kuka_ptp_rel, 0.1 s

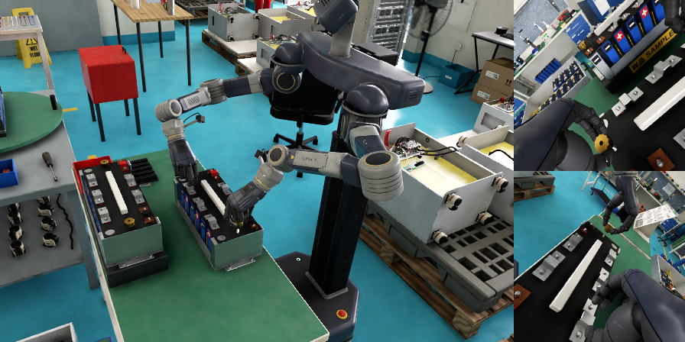R joints 36 71 -77 74 100 -77 -60, 509 -95 160, -2 0 -100, -4 100 1, 29, tips 15 24 125, 23 68 125, 6 69 125, -10 40 66, -22 39 60. L joints 55 94 -109 122 43 -60 80, 445 169 160, 2 1 -100, -100 9 -2, 19, tips 15 -30 124, 24 -64 125, 6 -64 125, -10 -43 56, -22 -42 51. Torso joints 610. Base. Camera 869 1010 962, -41 -73 -55, -89 46 6

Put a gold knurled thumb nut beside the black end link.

R: GRIP(29.3)
L: PTP_REL {A1 0.10, A2 -0.70, A3 -0.51, A4 -0.04, A5 -1.13, A6 0.11, A7 0.34}
L: GRIP(4.3)
